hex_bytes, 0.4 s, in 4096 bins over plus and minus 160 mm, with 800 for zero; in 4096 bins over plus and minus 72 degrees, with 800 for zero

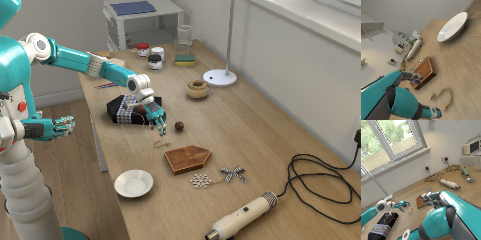R -286 428 646, 14 26 96, 97 14 -18, 63, tips 10 -8 81, 14 69 82, 3 70 83, -8 70 80, -19 69 68. L -80 651 900, 13 98 -15, -61 20 77, 51, tips 10 -2 83, 16 -63 83, 4 -63 83, -7 -27 43, -14 -26 39. Camera 708, 0 56 83, 100 1 0

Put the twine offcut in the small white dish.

7FE8027FC80080080000080080080080080080080080080080080080080080080080E82C9096F181C8321BA800800800800800800800800800800800800800800800
